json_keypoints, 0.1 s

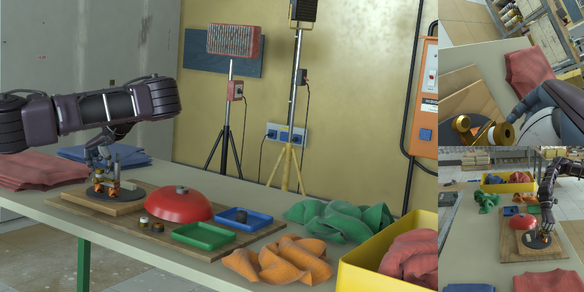R 500 3 103, 25 4 -97, -17 99 -1, 19, tips 13 17 105, 12 61 105, 5 36 63, -8 34 55, -18 33 50. Base. Camera -644 -1061 505, 84 51 -20, 53 -84 7
{"arm": {"points": [470.9, -1.4, 219.0, 503.7, -16.0, 102.9, 497.1, 22.1, 102.6], "thumb": [12.5, 17.2, 104.8], "index": [12.4, 60.8, 105.4], "middle": [5.3, 36.2, 62.5], "ring": [-8.0, 33.6, 55.1], "little": [-18.2, 32.7, 49.6]}, "base": [0.0, 0.0, 0.000]}

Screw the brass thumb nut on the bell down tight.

{"arm": {"points": [475.5, -14.1, 218.5, 511.6, -12.6, 102.4, 489.3, 18.7, 102.3], "thumb": [12.6, 17.3, 104.8], "index": [12.4, 60.4, 105.4], "middle": [5.2, 36.3, 62.8], "ring": [-8.1, 34.0, 54.3], "little": [-18.0, 32.8, 49.2]}, "base": [0.1, 0.0, 0.000]}
